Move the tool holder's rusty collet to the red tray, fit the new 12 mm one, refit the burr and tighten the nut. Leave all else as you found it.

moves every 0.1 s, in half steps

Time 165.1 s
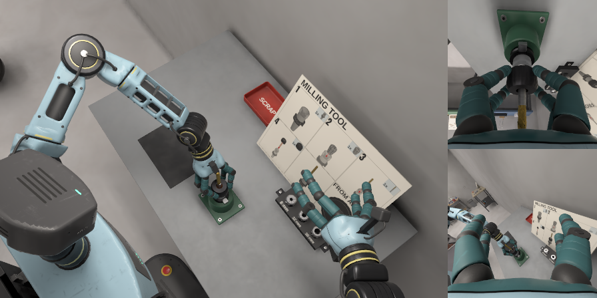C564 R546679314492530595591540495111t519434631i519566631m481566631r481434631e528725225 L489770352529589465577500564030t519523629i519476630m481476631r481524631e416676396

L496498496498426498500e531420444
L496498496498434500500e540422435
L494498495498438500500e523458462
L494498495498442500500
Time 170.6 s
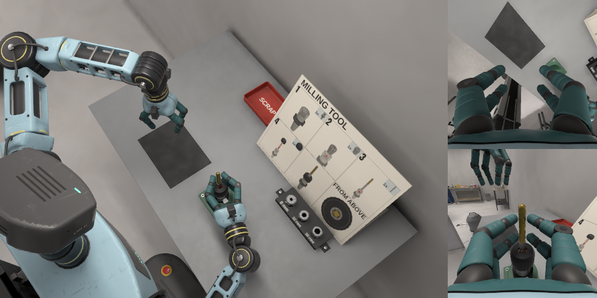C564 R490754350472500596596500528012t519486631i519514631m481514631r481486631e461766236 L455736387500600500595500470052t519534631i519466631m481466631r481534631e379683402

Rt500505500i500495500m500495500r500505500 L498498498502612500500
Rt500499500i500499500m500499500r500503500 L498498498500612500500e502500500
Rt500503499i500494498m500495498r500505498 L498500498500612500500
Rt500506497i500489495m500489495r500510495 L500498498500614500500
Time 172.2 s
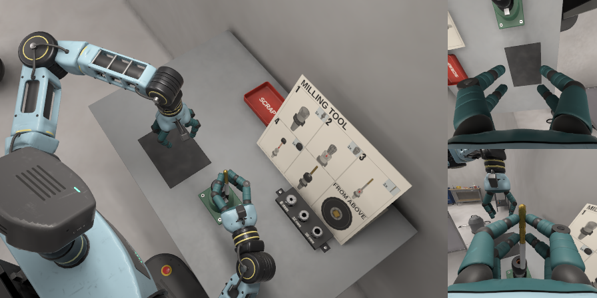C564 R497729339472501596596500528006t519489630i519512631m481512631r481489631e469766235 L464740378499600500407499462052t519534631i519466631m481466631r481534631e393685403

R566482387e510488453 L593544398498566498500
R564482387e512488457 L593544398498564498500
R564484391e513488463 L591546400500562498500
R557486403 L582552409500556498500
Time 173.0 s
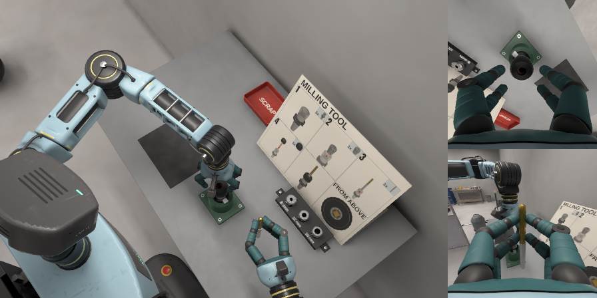C564 R514725310472500596596500528006t519489630i519512631m481512631r481489631e472763224 L489760351498600500402498521052t519534631i519466631m481466631r481534631e427692394

L498572498
L496548502
L498526500
hold
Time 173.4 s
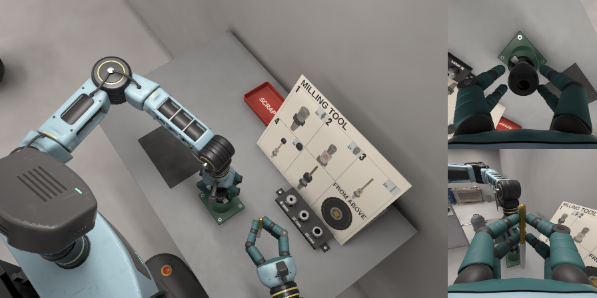C564 R514725309472500596596500528006t519489630i519512631m481512631r481489631e472763224 L490769351500600500402500522052t519534631i519466631m481466631r481534631e428696393

hold
hold
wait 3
R496500502 L496498502
R494500501
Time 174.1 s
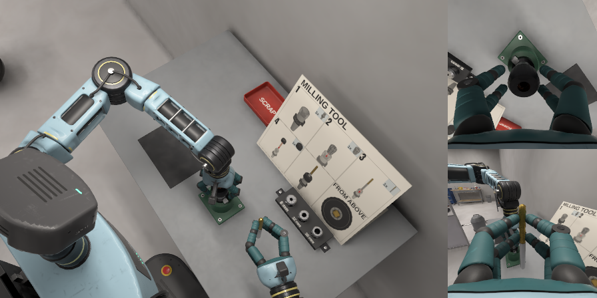C564 R514725310472500596596500528006t519489630i519512631m481512631r481489631e472763224 L490770351500600500402500521052t519534631i519466631m481466631r481534631e428697393

hold
L496500502
hold
R498498500
hold
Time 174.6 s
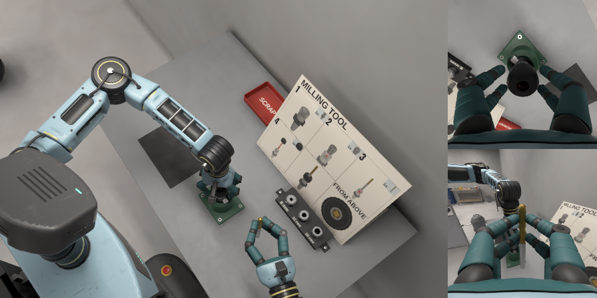C564 R514725310472500596596500528006t519489630i519512631m481512631r481489631e472763224 L489770352500600500402500521052t519534631i519466631m481466631r481534631e428697394

Lt500488500i500512500m500512500r500488500
L498500502500498500500
L496500502500496500500t500489500i500512500m500512500r500488500
L496500502500494500500t500494498i500510497m500511497r500490497
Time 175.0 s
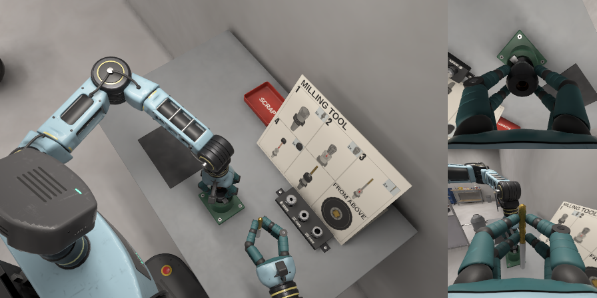C564 R514725310472500596596500528006t519489630i519512631m481512631r481489631e472763224 L489770352500600500402500520035t519525631i519474631m481475631r481524631e428697394

L498498502500476500500t500483493i500526489m500526489r500475490e502492498
L498498502500448500500t500477490i500535483m500534483r500467484
L498498502500414500500t500479492i500532486m500531486r500471487
L498496500500386500500t499476490i500535482m500534483r500467483
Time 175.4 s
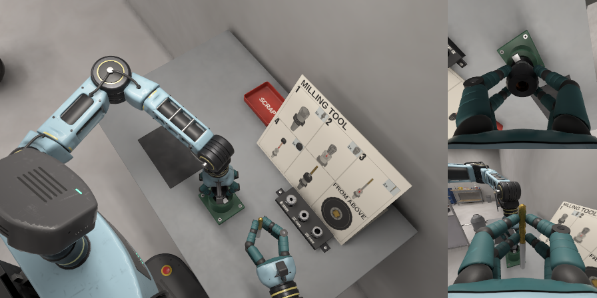C564 R514725310472500596596500528006t519489630i519512631m481512631r481489631e472763224 L489770352500600500401500488031t519524630i519476630m481478630r481522630e428696394

L498496500500368500500t499473488i500539478m500537479r500463479
L498496500500360500500t499471486i500543474m500541475r500460475
L498496502500356500500
L498496502500356500500e502494498
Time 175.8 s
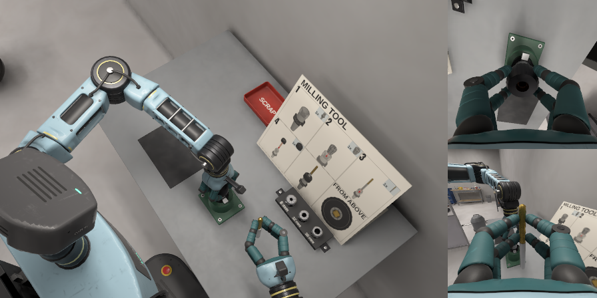C564 R514725310472500596596500528006t519489630i519512631m481512631r481489631e472763224 L489770352500600499440499420030t520523630i519477630m481478630r481522630e428696394

L498496500500356500500
L498496500500356500500
L500496500502356500500
L500496502502356500500
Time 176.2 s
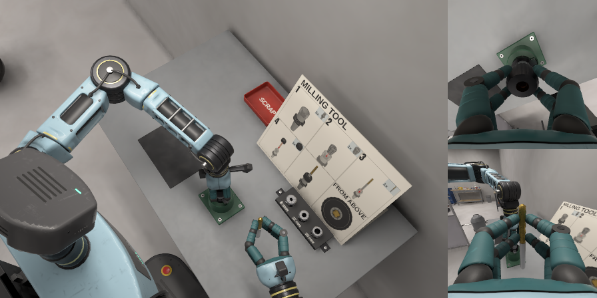C564 R514725310472500596596500528006t519489630i519512631m481512631r481489631e472763224 L489770352500600500519500402030t520523629i519477630m481478630r481522630e428696394

L500496502502356500500
Rt500506498i500487494m500487494 L498496502500356498500
L498496502500356498500e502492498
L498496502500358498500
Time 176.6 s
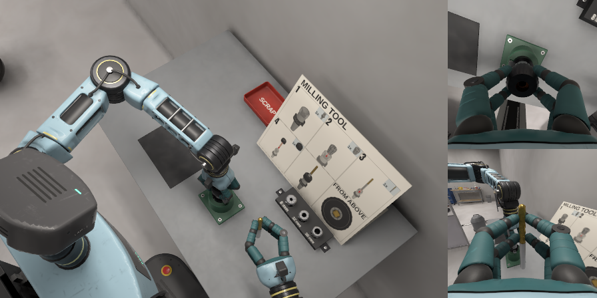C564 R514725310472500596596500528006t519488631i519511631m481511631r481489631e472763224 L489770352500600499585500448030t520523629i519477630m481478630r481522630e428696394

L500496502502358500500
L500496502502356500500
L498496502502356500500
L498498502502356500500
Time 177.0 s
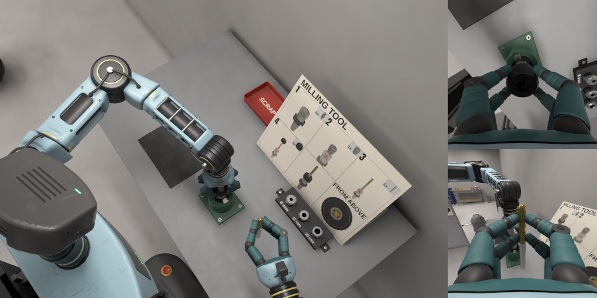C564 R514725310472500596596500528006t519488631i519511631m481511631r481489631e471762224 L489770352500600500598500517030t520523629i519477630m481478630r481521630e428695393

L498496502500356500500e504494496
L498496502500356500500
L498496502502356500500
L498496502502356500500
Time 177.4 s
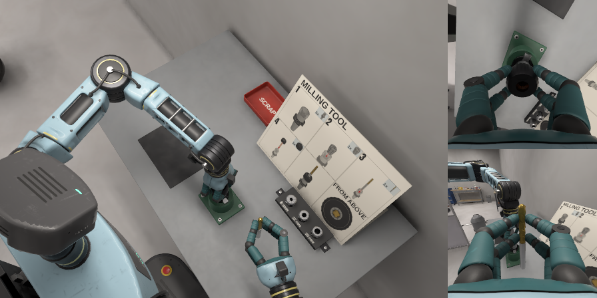C564 R514725310472500596596500528006t519488631i519511631m481511631r481489631e472763224 L489770352500600500544500590030t520523629i519477630m481478630r481521630e428694393

L498496502502356500500
L496496502502358500500
L496496502500364500500
L496496502500376500500e504492496
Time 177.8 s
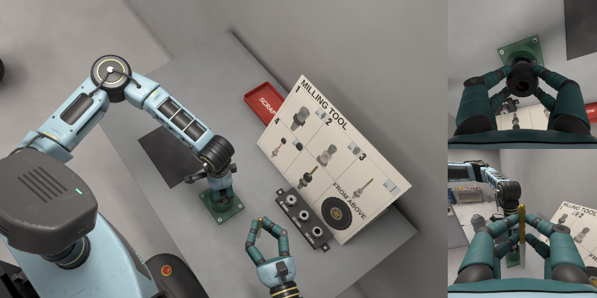C564 R514725310472500596596500528006t519488631i519511631m481511631r481489631e472763224 L489770352500600500466500594030t520523629i519477630m481478630r481521630e428694393

L496496502500406500500
L496496500502444500500
hold
hold
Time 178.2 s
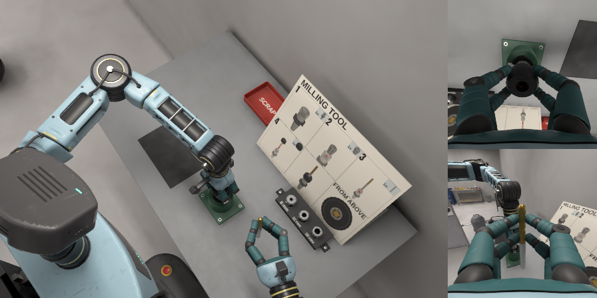C564 R514725310472500596596500528006t519488631i519511631m481511631r481489631e472763224 L489770352500600500437500578030t520523629i519477630m481478630r481521630e428693393

Lt498477491i501536481m501534482r501466483
L498496502500500500500t498479492i501533483m501531484r501470485
Lt499483494i501528488m501526489r501475489
L498496502500502500500t500494498i500510497m500509497r500491497
L496496500500508500500t501500500i500499500m500499500r500501500
L496498500500536500500t500502500i500497500m500497500r500503500
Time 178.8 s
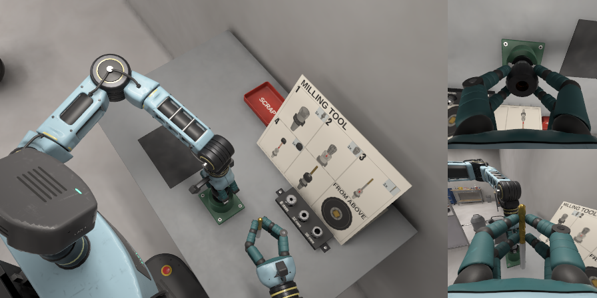C564 R514725310472500596596500528006t519488631i519511631m481511631r481489631e472763224 L489770352500600500439500579034t520525630i519474630m481476630r481523630e428693393

L496498500500570500500t500504500i500496500m500496500r500505500
L496498500500604500500t499508500i500493500m500491500r500509500
L496498500500626500500t499508501i500493501m500490501r500508501
L498498500500638500500t499505501i500496501m500494501
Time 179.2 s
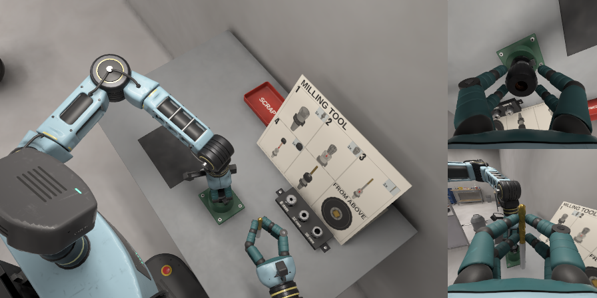C564 R514725310472500596596500528006t519488631i519511631m481511631r481489631e472763224 L489769352500600500494500600049t519532630i519468631m481468631r481531630e428694393

L498500500500642500500
L498500500500642500500
L498500500500642498500
L498498500500644498500e502498498
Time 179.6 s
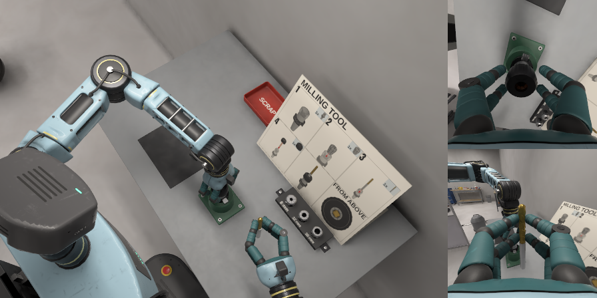C564 R514725310472500596596500528006t519488631i519511631m481511631r481489631e472763224 L489770352500600500569500572050t519533631i519467631m481467631r481533631e428695393

L496498500500644498500
L496498500500644500500
L496500500500642500500
L498500500500642500500
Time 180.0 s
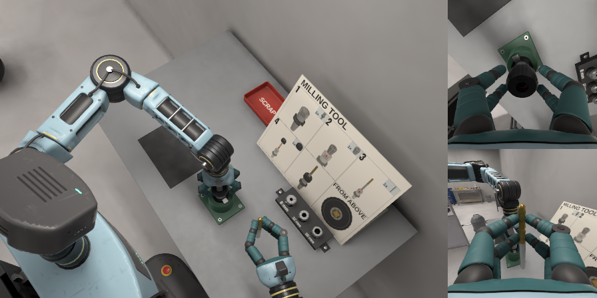C564 R514725310472500596596500528006t519488631i519511631m481511631r481489631e472763224 L489770352500600500600500498050t519533631i519467631m481467631r481533631e428695393

L498500500500644498500
L498498500500644498500
L498498500500644498500
L498498500500644500500e502498498
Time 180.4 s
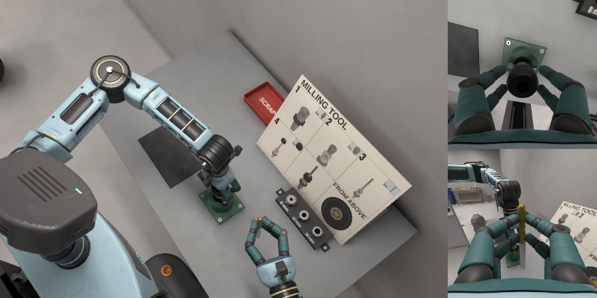C564 R514725310472500596596500528006t519488631i519511631m481511631r481489631e472763224 L489770352500600500565500424050t519533631i519467631m481467631r481533631e428696394

L496498500500642500500
L496498500500642500500
L498498500500642500500
L498500500500644500500
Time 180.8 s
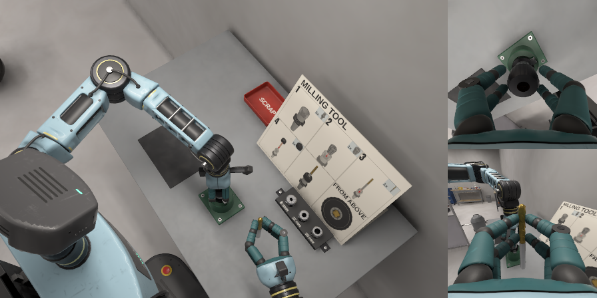C564 R514725310472500596596500528006t519488631i519511631m481511631r481489631e472763224 L489769352500600500499500400050t519533631i519467631m481467631r481533631e428695394

Rt500508497i500488495m500488495 L498500500500644500500
L498500500500644500500e500498500
L498500500500644500500
L498498500500644500500
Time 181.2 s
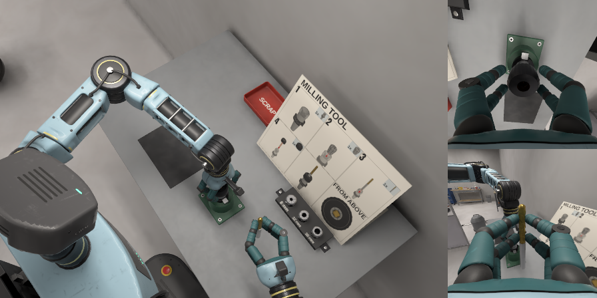C564 R514725310472500596596500528006t519488631i519511631m481511631r481489631e472763224 L489770352500600500419500442050t519533631i519467631m481467631r481533631e428696393

L498498500498642500500
L496498500498630500500
L496500500500612500500
L496500500500576500500
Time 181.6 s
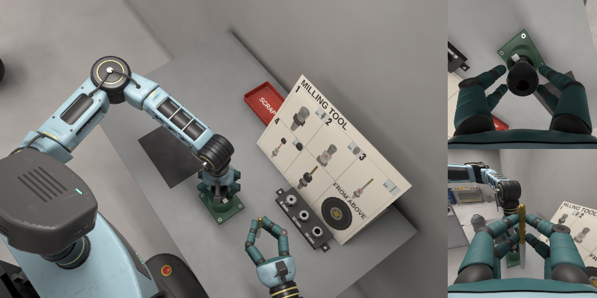C564 R514725310472500596596500528006t519488631i519511631m481511631r481489631e472763224 L489770352500600500401500510050t519533631i519467631m481467631r481533631e428696394

L498500500500540500500
hold
hold
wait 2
Lt500488500i500512500m500512500r500488500
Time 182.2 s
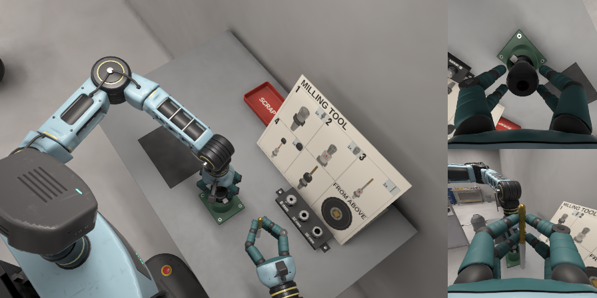C564 R514725310472500596596500528006t519488631i519511631m481511631r481489631e472763224 L489770352499600500402499521050t519533631i519467631m481467631r481533631e428696394

L498498498500498500500
L498498498500496500500t500497500i500502500m500502500r500498500
L498498500500488500500t500492498i500513496m500513496r500487497
L498498500500462498500t500483494i500527489m500525490r500475490
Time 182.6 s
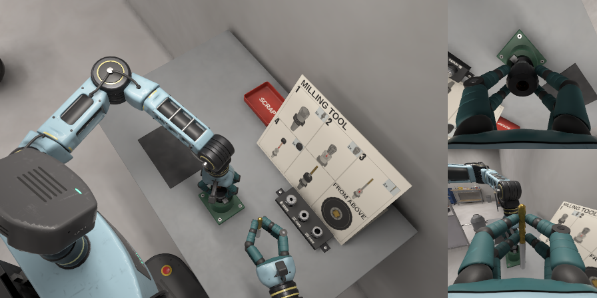C564 R514725310472500596596500528006t519488631i519511631m481511631r481489631e472763224 L489770352499600500402499519036t519526631i519474631m481475631r481525631e428696393

L498498500500430498500t500477491i500535484m500534484r500466484e502494498
L498498500500398500500t500478491m500531485
L498498500500376500500t500477491i500534483m500532484r500467484
L498498500500364500500t499474489i500538479m500536481r500464480
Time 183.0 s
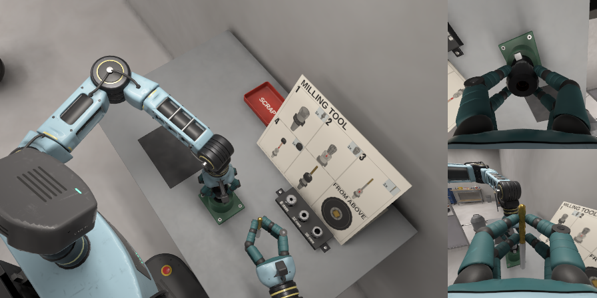C564 R514725310472500596596500528006t519488631i519511631m481511631r481489631e472763224 L489770352500600500405499469031t519524630i519476631m481478630r481522630e428696394

L498496500500358500500t499472487i500542475m500539477r500460476
L498496500500356500500t499470486i500543473m500540475r500458474
L500496500500356500500e502494498
L500498500500356500500m500540475r500459474
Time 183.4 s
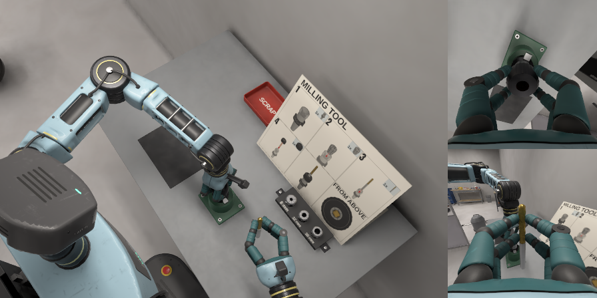C564 R514725310472500596596500528006t519488631i519511631m481511631r481489631e472763224 L489770352500600499458499409031t519524630i519477630m481479630r481521630e428696394

L500498500500356500500
L500498500500356500500
L500498500502356500500
L500498502502356500500
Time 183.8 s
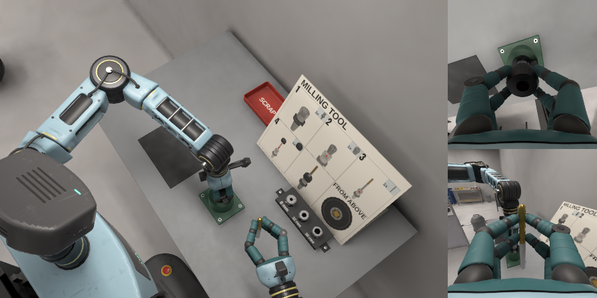C564 R514725310472500596596500528006t519488631i519511631m481511631r481489631e472763224 L489770352500600499538500408031t519524630i519477630m481479630r481521630e428695393

L500498502502356498500
L500498502500356498500e502492498
L500498502500356498500
L500498504500356500500
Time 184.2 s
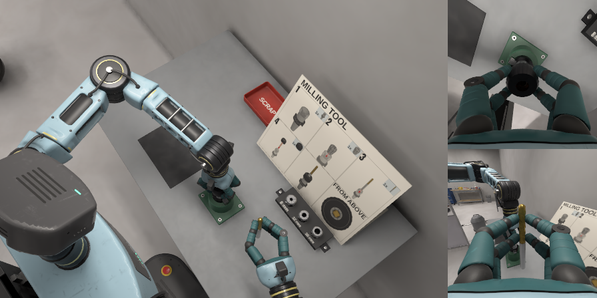C564 R514725310472500596596500528006t519488631i519511631m481511631r481489631e472763224 L489770351500600500594500466031t519524630i519477630m481479630r481521630e428695393

L500498504500356500500
L500498504500356500500
L498498504502356500500
L498498504502356500500
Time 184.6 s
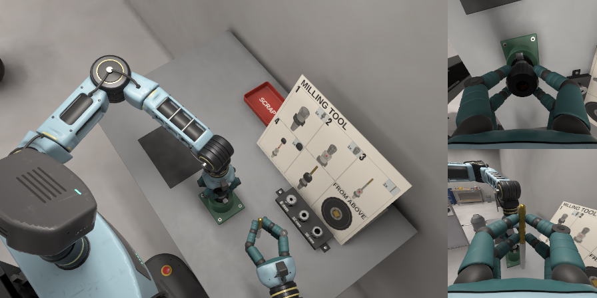C564 R514725310472500596596500528006t519488631i519511631m481511631r481489631e472763224 L489770352500600500588500547031t519523630i519477630m481479630r481521630e428695393

L498498504502358500500e504492496
L498498504500358500500
L496496502500356500500
L496496502500356500500
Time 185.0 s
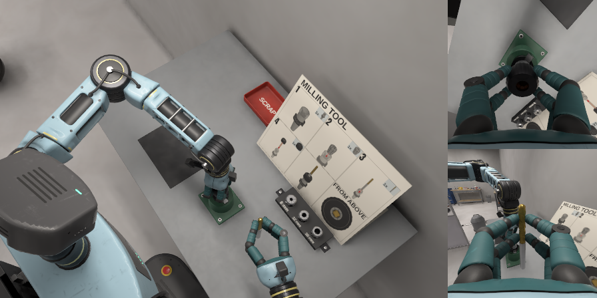C564 R514725310472500596596500528006t519488631i519511631m481511631r481489631e472763224 L489769352500600500525500597031t519523630i519477630m481479630r481521630e428694393

L496496502500358500500
L496498502500370500500
L496498502500388500500
L496496502500426500500e504492496
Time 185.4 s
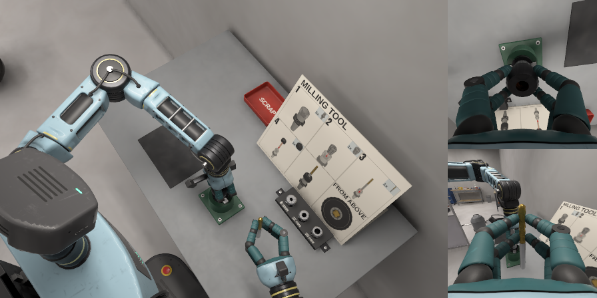C564 R514725310472500596596500528006t519488631i519511631m481511631r481489631e472763224 L489769352500600500451500587031t519523630i519477630m481479630r481521630e428694393

L496496500500460500500
hold
hold
hold
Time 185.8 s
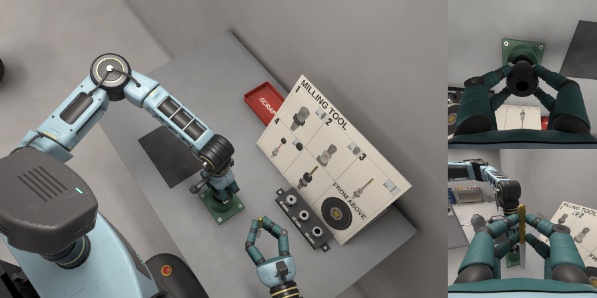C564 R514725310472500596596500528006t519488631i519511631m481511631r481489631e472763224 L489769352500600500437500578031t519523630i519477630m481479630r481521630e428693393

hold
L496498500500502500500t499484494i500525490m500523490r500477490
L496498500500510500500t500499500i500499500m500499500r500499500
L496498500500538500500t500502500i500498500m500498500r500502500
L496498500500570500500t500504500i500496500m500497500r500504500
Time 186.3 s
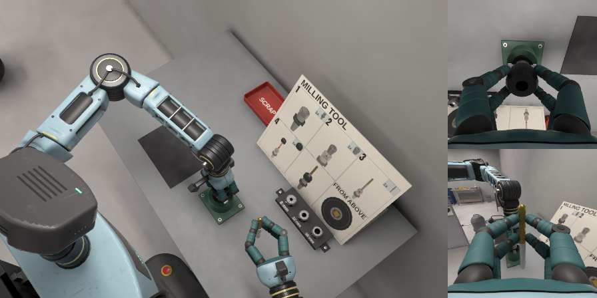C564 R514725310472500596596500528006t519488631i519511631m481511631r481489631e471763224 L489769352500600500446500584036t519525630i519473631m481475630r481524630e428693393

L496498500502604500500t500508500i500494500m500492500r500509500
L498498500502624500500t499509501i500493500m500491500r500510500
L498498500500636500500t499505501i500495500m500491500r500507500
L498500500500642500500m500496501r500504501
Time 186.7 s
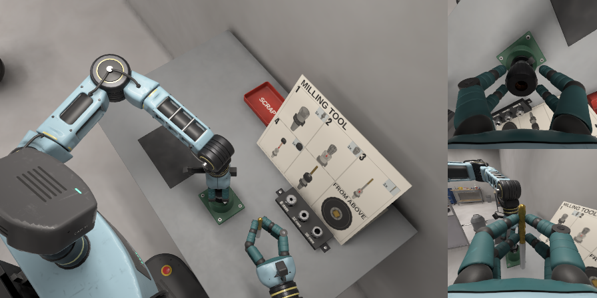C564 R514725310472500596596500528006t519488631i519511631m481511631r481489631e471763224 L489769352500600500514500599050t519533631i519467631m481467630r481532630e428694393

L496500500500644500500r500501501
L496500500500644500500
L498498500500644500500m500501500
L498498500500642500500e502498498
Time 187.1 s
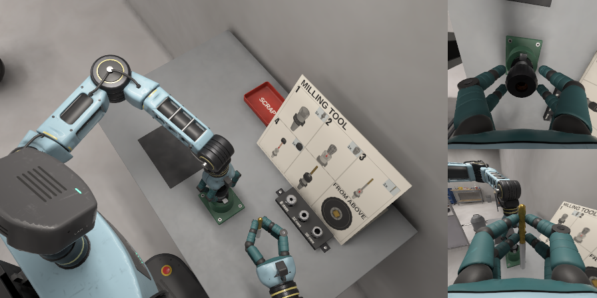C564 R514725310472500596596500528006t519488631i519511631m481511631r481489631e472763224 L489769352500600500576500564050t518533631i519467631m481466631r481533631e428695393

L498498500500642498500
L498498500500644498500
L496500500500644500500
L496500500500644500500
